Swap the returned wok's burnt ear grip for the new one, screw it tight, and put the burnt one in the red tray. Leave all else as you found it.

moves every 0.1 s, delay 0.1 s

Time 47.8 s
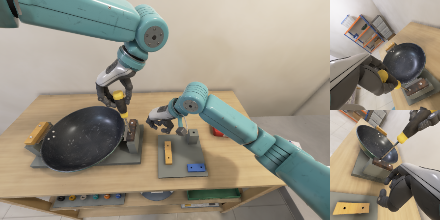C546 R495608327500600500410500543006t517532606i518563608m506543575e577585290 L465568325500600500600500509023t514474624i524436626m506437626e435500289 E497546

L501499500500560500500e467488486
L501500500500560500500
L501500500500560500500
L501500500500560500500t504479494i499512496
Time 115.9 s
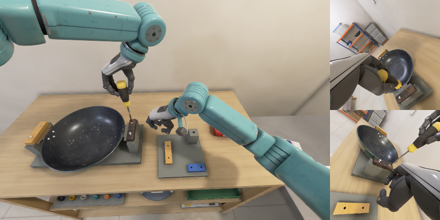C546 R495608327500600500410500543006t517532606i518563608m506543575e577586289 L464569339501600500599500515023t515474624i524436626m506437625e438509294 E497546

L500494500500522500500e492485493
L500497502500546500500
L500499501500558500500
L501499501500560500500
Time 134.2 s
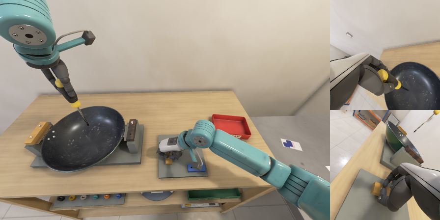C546 R503636313500600500404500527001t517533606i519555608m506544567e589595274 L427560328500600500581500442023t515474624i523436626m506437626e393498267 E497546

Rt500497500m500500505
Rt500500499i499505500m500500505
Rt500502500
R500499500t500501500m500500502
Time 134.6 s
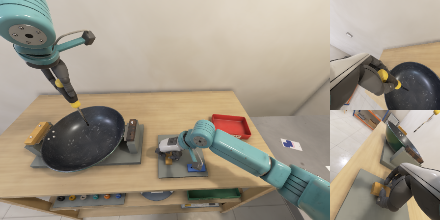C546 R503636313500600500404500527007t517531606i518563608m506543572e589595274 L427560328499600500581500442023t515474624i523436626m506437626e393498267 E497546

R500495500
R500487500
R498478501
R495467504
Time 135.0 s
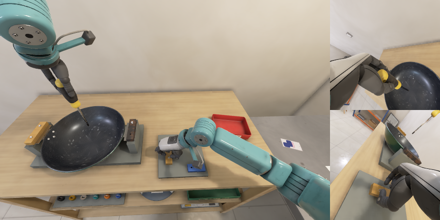C546 R503633313500600500404500527007t518531607i518563608m506543574e589595274 L427560328499600500581500442023t515474624i523436626m506437626e393498267 E497546

R490457507
R485450512
R476453519
R464467528
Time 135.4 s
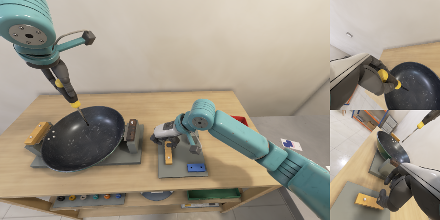C546 R499617316500600500404500527007t518531607i518563608m506543574e585590282 L427560328499600500581500442023t515474624i523436626m506437626e393498267 E497546

R455481535
R451492537
R452498537
R456501534
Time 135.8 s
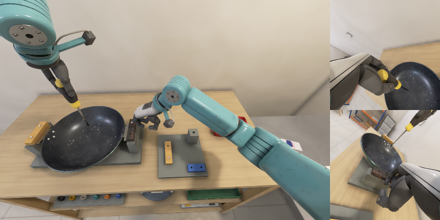C546 R480607331500600499404501527007t518531607i518563608m506543574e566582294 L427560328499600500581500442023t515474624i523436626m506437626e393498267 E497546

R464504528e461480509
R474508520e475482507
R485509513e486487504
R494506507e495495502
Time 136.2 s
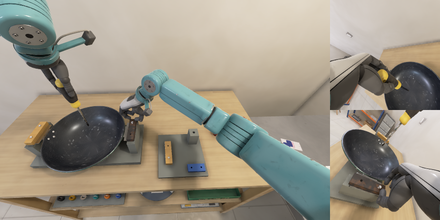C546 R466608341501600499404501527007t518531607i518563608m506543574e549573298 L427560328499600500581500442023t515474624i523436626m506437626e393498267 E497546

hold
hold
hold
R500502497 Lt501479494i499513496
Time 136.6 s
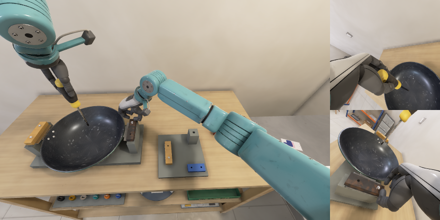C546 R465609342500600500404500527007t518531607i518563608m506543574e547572299 L427560328499600500581500442023t515474624i523436626m506437626e393498267 E497546

R499504494e504500500
R498507494e504499501
R499507497e503498501
R500505499 Lt502481494
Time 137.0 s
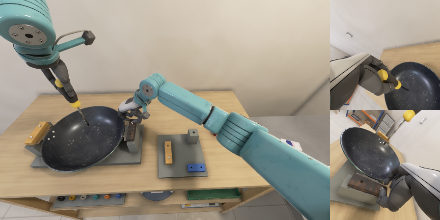C546 R464611340500600500404500527007t518531607i518563608m506543574e548572299 L427560328500600500581500442023t514474624i525436626m506437626e393498267 E497546

hold
hold
Rt500505500i500495500
Lt503478494m500509496
Ri500494500 Li497513496
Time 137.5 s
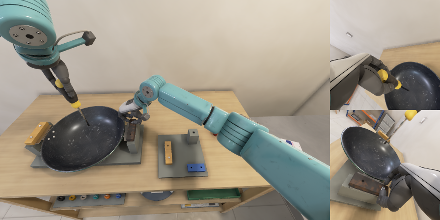C546 R464612340500600500404500527006t517532607i518562608m506543574e549572299 L427560328499600500581500442023t514474624i525436626m506437626e393498267 E497546

Ri501494500
Rt500497500i501494500
Ri500499499
Rt500501498i500499498m500500499 Lt503479494i498512496
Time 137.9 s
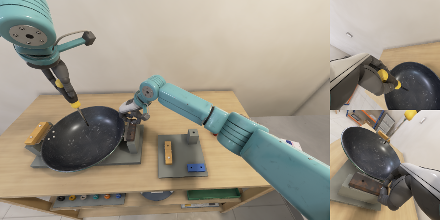C546 R464612340500600500404500527000t517535607i519555609m506543574e549572299 L427560328499600500581500442023t515474624i524436626m506437625e393498267 E497546

Ri500498498m500500497
hold
Rt500502500i500497499m500500497
Rm500500497
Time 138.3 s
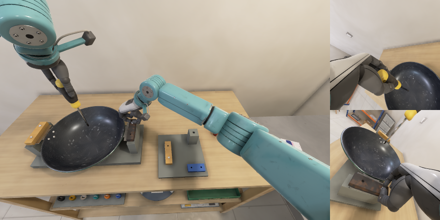C546 R464612340500600500404500527000t517535605i519554607m507543572e549572299 L427560328499600500581500442023t515474624i523436626m506437625e393498267 E497546

Rm500500497
Rm500500497
R500499500
R500496500
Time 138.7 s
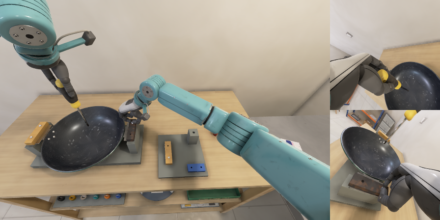C546 R464612340500600500404500527000t517535606i519554608m507544568e549572299 L427560328500600500581500442023t515474624i523436626m506437625e393498267 E497546

R500494500
R501491499t501503499i501497499
R502486499t501502499
R509487497
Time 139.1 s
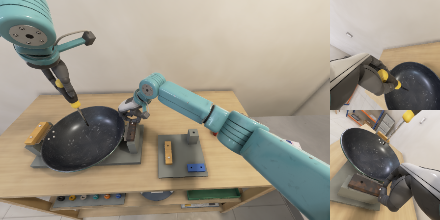C546 R464610340500600500404500527000t517535606i519554608m507544567e549571300 L427560328499600500581500442023t515474624i523436626m506437625e393498267 E497546

R521494492t500502499m500500501
R534501488i500498499
R544505485
R550507483
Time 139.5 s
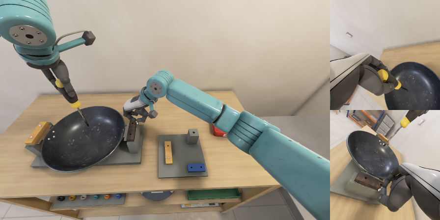C546 R471607338500600500404500527000t518535606i519553608m507544567e558573300 L427560328500600500581500442023t515474624i523436626m506437625e393498267 E497546

R552510481
R548518482
R541530485t500503498i500497498
R530537490t500504498m500500499
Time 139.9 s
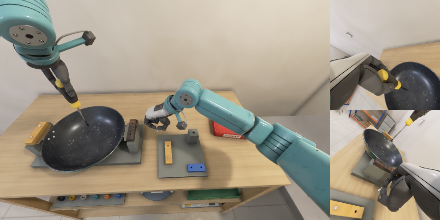C546 R493611330500600501404500527000t518535606i519553608m507544568e579579294 L427560328500600500581500442023t515474624i523436626m506437625e393498267 E497546

R519537494t500503499i500497499e518510485
R510531496
R504524498m500500501
R501516500
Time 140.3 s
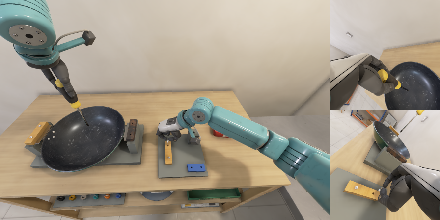C546 R503626327500600500404500527000t517535606i519553608m507544567e588584287 L427560328500600500581500442023t515474624i523436626m506437625e393498267 E497546

R500507500
hold
hold
R500500500
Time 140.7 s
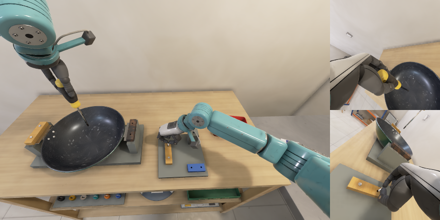C546 R503630327500600500404500527000t517535607i519553609m507543568e588585285 L427560328500600500581500442023t515474624i523436626m506437625e393498267 E497546

hold
R499502501
R498504502
R499506501
R500505500
R500505500
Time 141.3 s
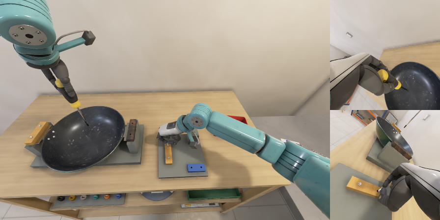C546 R503631327500600500404500527000t517535607i519553609m507543568e587586285 L427560328499600500581500442023t515474624i523436626m506437625e393498267 E497546

R500505501
R500505500
R500505500
R500506500
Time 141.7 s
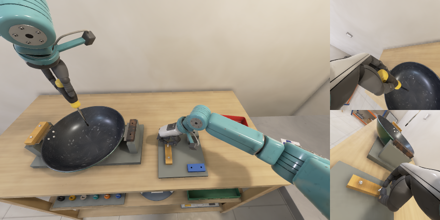C546 R503633327500600500404500527000t517535607i519553609m507543568e587586285 L427560328499600500581500442023t515474624i523436626m506437625e393498267 E497546

R500506500
R500505500
hold
hold
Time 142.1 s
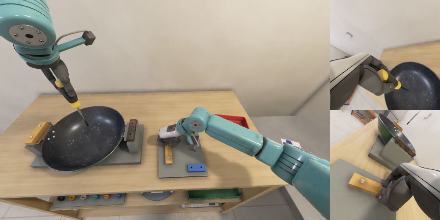C546 R503636327500600500404500527000t517535607i519553609m507543568e587587284 L427560328499600500581500442023t515474624i523436626m506437625e393498267 E497546

hold
Rt500502499i500498499
Rt500501500i500499500
Rt500499500i500501500
Rt500498500i500502500
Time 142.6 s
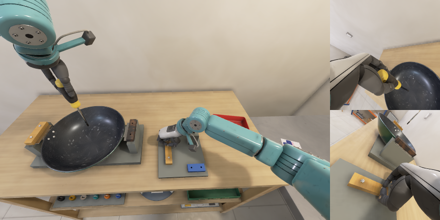C546 R503636327500600500404500527000t517535607i519553609m507543568e587587284 L427560328499600500581500442023t515474624i523436626m506437625e393498267 E497546

Rt500497500i500503500
Rt500493500i499510499m500500502
Rt499488500i498514499
Rt499487500i498516499m500500505
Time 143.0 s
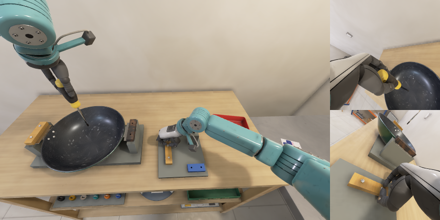C546 R503636327500600500404500527004t517531607i519558608m507543568e587587284 L427560328499600500581500442023t515474624i523436626m506437625e393498267 E497546

Rt499492500
Rt500498500
Ri500501500m499500502
hold
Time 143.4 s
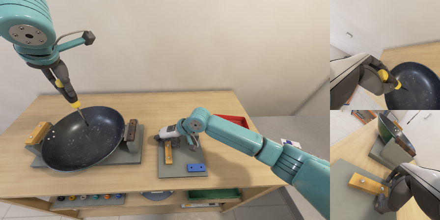C546 R503636327500600500404500527023t517520607i517573608m506543574e587587284 L427560328499600500581500442023t515474624i523436626m506437625e393498267 E497546

hold
R500499500
R500494500
R499486500
R497475500
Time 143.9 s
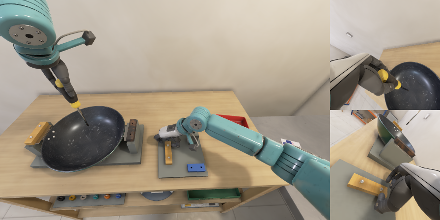C546 R503634327500600500404500527022t517521607i517573608m506543574e587587285 L427560328499600500581500442023t515474624i523436626m506437625e393498267 E497546

R493463501
R486454502500499500500
R476449504500497500500
R463456506500493500500
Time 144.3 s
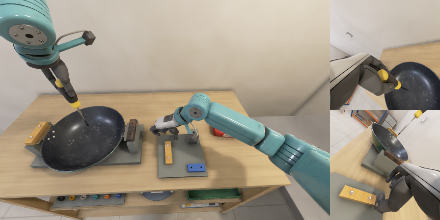C546 R498618328500600500403500526022t517521607i517573608m506543574e585582289 L427560328499600500581500442023t515474624i523436626m506437625e393498267 E497546

R449472508500487500500
R442487508500484500500
R444496508500484500500
R454502507500487500500
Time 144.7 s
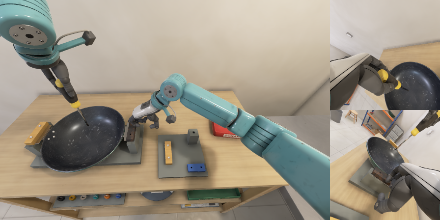C546 R480608330500600500401500511022t517521607i517573608m506543574e566575299 L427560328499600500581500442023t515474624i523436626m506437625e393498267 E497546

R467507505500491500500
R480508503501495500500
R492505501
hold
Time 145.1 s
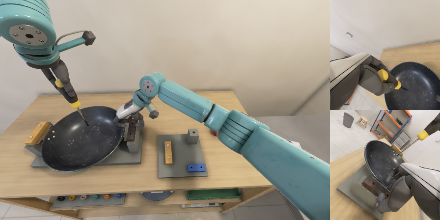C546 R465610332501600500400501496022t517521607i517573608m506543574e549571300 L427560328499600500581500442023t515474624i523436626m506437625e393498267 E497546

hold
R500500500
R500501500
R500506500
R500512500
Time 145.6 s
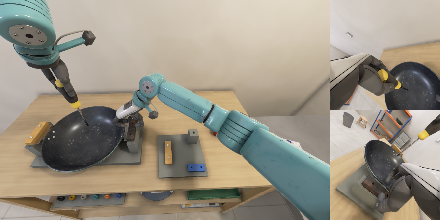C546 R465610333501600500400501496022t517521607i517573608m506543574e549571300 L427560328500600500581500442023t515474624i523436626m506437625e393498267 E497546

R500514500
R500513500
R500508500
hold
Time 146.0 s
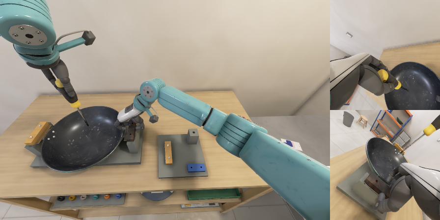C546 R465615333501600500400501496022t517521607i517573608m506543574e548573298 L427560328500600500581500442023t515474624i523436626m506437625e393498267 E497546

hold
hold
Rt500505500i500495500
hold
Ri500495500
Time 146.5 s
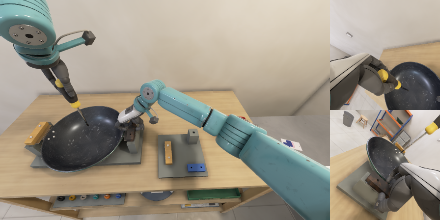C546 R465616333501600500400501496019t517523607i517570608m506543574e548573298 L427560328500600500581500442023t515474624i523436626m506437625e393498267 E497546

Rt500502500i500495500
Rt500502500i500495500
Rt500497500i501495500
Rt500500499i500498499
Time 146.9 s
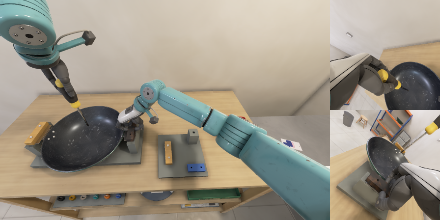C546 R465616333501600500400501496014t517526607i517566608m506543574e548573298 L427560328499600500581500442023t515474624i523436626m506437625e393498267 E497546

Rt501504498i501497498m501500497
Rt501508498i501495497
Rm500500497
Rt500507498i501492497m500500497
R500499500m500500497
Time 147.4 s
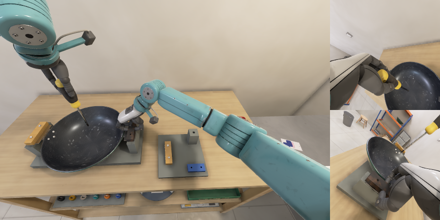C546 R465616333501600500400501496013t517526606i518565608m507543571e548573298 L427560328499600500581500442023t515474624i523436626m506437625e393498267 E497546

R500497500m500500497
R500496500m500500497
R500495500
R500494500m500500497
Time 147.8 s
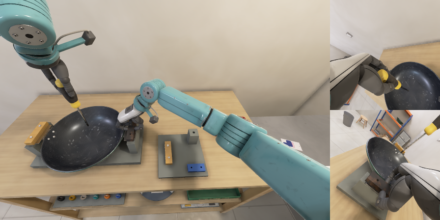C546 R465615333501600500400501496013t517527607i517565608m506543568e548573298 L427560328499600500581500442023t515474624i523436626m506437625e393498267 E497546

R501490501
R502486502500501500500
R508486507500507500500m500501498
R519493516500515500500
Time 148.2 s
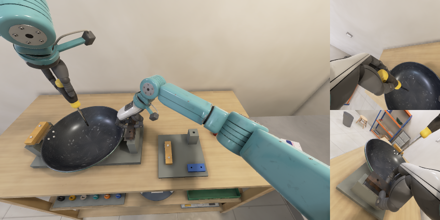C546 R465612333501600500400501496013t517527607i517566608m506543565e549571299 L427560328500600500581500442023t515474624i523436626m506437625e393498267 E497546

R530501526500524500500
R538506533500530500500e533504500
R542508537500534501500
R544509539500536501500
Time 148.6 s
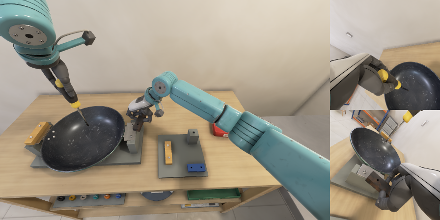C546 R476610343501600500404501528013t517527607i517566608m506544563e559572300 L427560328500600500581500442023t515474624i523436626m506437625e393498267 E497546

R543515537500535500500
R540524534500532500500
R532535527500526500500
R518546516500515500500
